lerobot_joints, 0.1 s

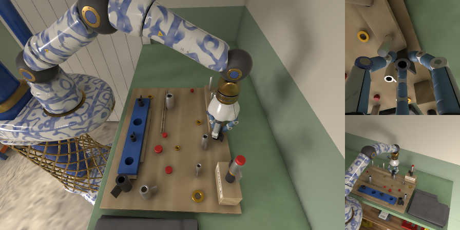R joints 8 54 -6 61 5 66 41, 653 -116 914, 0 0 -100, 58 -82 0, 24, tips 0 -20 147, 17 10 147, -18 10 147. Torso joints 535. Base. Camera 532 -466 1402, -6 64 -76, 100 4 -4
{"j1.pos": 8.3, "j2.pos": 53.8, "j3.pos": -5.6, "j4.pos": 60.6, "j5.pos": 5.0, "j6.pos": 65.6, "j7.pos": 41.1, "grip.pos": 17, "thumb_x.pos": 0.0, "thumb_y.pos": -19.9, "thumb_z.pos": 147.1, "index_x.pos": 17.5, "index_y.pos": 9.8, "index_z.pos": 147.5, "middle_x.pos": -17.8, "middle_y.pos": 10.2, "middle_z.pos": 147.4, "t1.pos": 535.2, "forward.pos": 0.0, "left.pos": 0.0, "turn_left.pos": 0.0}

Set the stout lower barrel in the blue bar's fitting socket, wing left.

{"j1.pos": 8.3, "j2.pos": 53.9, "j3.pos": -5.6, "j4.pos": 60.5, "j5.pos": 5.0, "j6.pos": 65.6, "j7.pos": 41.1, "grip.pos": 6, "thumb_x.pos": 0.0, "thumb_y.pos": -11.9, "thumb_z.pos": 143.1, "index_x.pos": 6.5, "index_y.pos": 3.8, "index_z.pos": 141.5, "middle_x.pos": -6.8, "middle_y.pos": 4.1, "middle_z.pos": 141.4, "t1.pos": 535.1, "forward.pos": -0.1, "left.pos": -0.2, "turn_left.pos": 0.0}
